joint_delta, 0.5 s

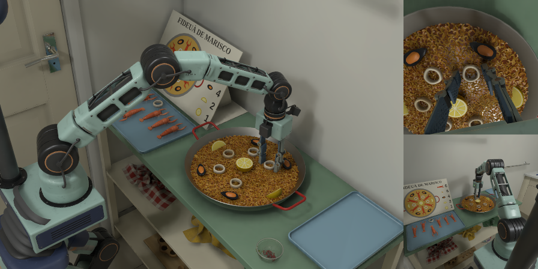R joints 20 49 -2 66 2 65 -33, 615 -228 822, 1 0 -100, 18 -98 0, 47. Torso joints 230. Base. Camera -302 -1101 1898, 47 63 -61, 80 -59 0

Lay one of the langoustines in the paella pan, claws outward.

R493468500502499530508500 B500500500
